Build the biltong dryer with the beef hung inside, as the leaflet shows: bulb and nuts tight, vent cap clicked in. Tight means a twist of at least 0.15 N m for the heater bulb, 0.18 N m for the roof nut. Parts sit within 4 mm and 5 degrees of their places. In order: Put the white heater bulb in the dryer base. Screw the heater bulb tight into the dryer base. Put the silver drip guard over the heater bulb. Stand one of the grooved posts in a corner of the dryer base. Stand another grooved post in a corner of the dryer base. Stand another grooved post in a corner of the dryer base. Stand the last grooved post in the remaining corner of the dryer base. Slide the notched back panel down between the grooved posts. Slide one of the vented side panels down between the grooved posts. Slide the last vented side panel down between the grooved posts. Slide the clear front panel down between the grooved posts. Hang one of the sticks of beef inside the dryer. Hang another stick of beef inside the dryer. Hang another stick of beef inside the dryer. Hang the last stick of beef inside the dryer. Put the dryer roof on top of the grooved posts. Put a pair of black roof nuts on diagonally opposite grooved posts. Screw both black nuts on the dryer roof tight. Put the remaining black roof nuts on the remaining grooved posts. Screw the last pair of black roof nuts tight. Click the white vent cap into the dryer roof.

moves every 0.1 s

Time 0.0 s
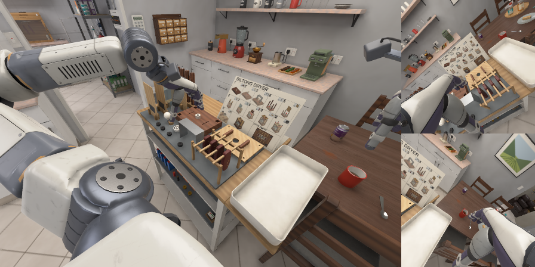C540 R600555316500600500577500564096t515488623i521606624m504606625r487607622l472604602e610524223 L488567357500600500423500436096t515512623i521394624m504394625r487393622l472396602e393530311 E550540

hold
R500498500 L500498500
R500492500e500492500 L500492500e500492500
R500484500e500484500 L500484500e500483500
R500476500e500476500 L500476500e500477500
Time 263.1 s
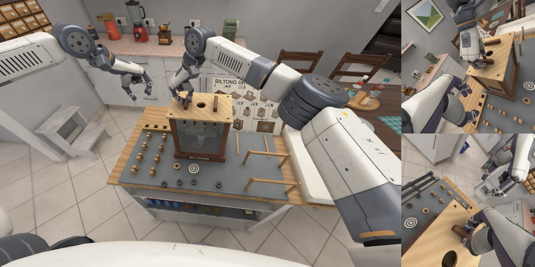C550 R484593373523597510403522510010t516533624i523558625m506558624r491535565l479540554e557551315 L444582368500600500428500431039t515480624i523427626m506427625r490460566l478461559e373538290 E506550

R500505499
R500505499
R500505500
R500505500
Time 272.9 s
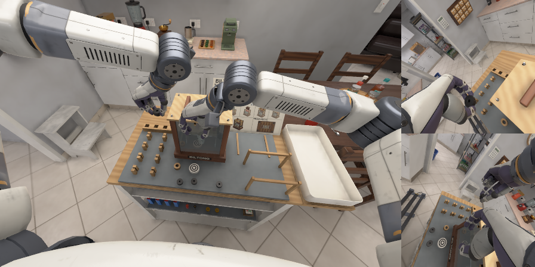C549 R493595330501600500410501545039t515519624i524574625m507574625r490540566l479539559e597558304 L463583349500600500592500461019t515471624i524437625m506436624r490457556l478458551e411513311 E506550

R491560499 L516499557500476500500m500509497
R498563500 L516500558500476501500t503478493
R500561499e502533492 L516500557501476501500
R500558497e501529492 L514500555501477500500i498512496
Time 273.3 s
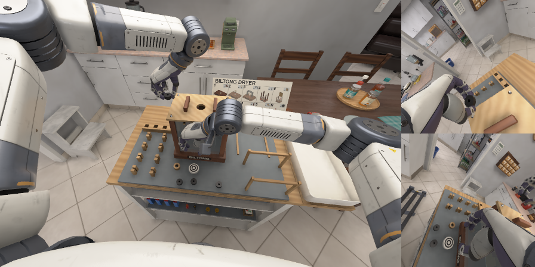C549 R492618329500600500410500545039t515519624i524574625m507574625r490540566l479539559e594571303 L469583371500600499600500492019t515470624i524436625m506436625r490457556l478458551e428518319 E506550

R500553495 L513501551501479500500t504479493
R499548492 L511501543501482500500
R499542490 L509502535502485501500t503481494i497511497m500508497
R499541489 L507503529502487500500
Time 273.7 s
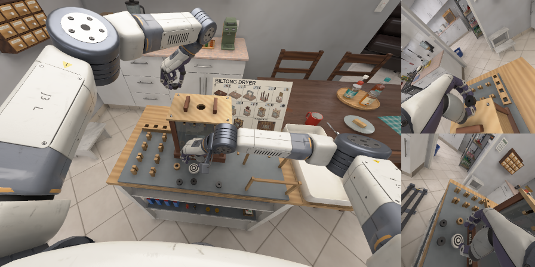C550 R491636326500600500410500545039t515519624i524574625m507574625r490540566l479539559e594581300 L473583387500600499599500516019t516471624i524436625m506436625r490457556l478458551e448528324 E506550

R499545486 L506509521501491500500
R498546485 L503513513501495500500
R498538486 L501511506501498501500t502482494
R499526491 Li499511496
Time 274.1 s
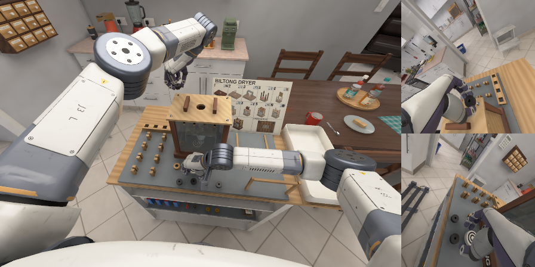C550 R491652321500600500411500545039t515519624i524574625m507574625r490540566l479539559e593591295 L475587391500600500597500523020t516471624i523436625m506436625r490457556l478458551e460537325 E506550

R499513495
hold
hold
Lt502480494i498512497
